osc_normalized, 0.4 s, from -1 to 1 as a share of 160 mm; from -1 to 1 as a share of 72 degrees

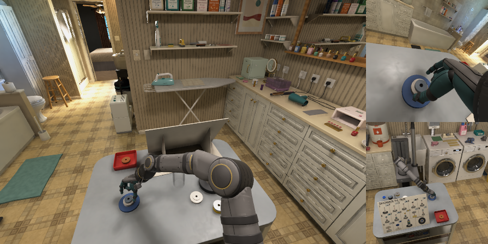R 506 273 911, -26 23 -94, 67 74 0, 40, tips 12 4 105, 13 75 105, 5 37 62. Base. Camera 28 139 1537, 84 -19 -51, -22 -98 0

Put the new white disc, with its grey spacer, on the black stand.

[0.003, -0.002, -0.018, 0.000, 0.000, 0.000, 0.01, 0.000, 0.000, 0.000, 0.000, 0.000, 0.000, 0.000, 0.000, 0.000, 0.000, 0.000, 0.000]
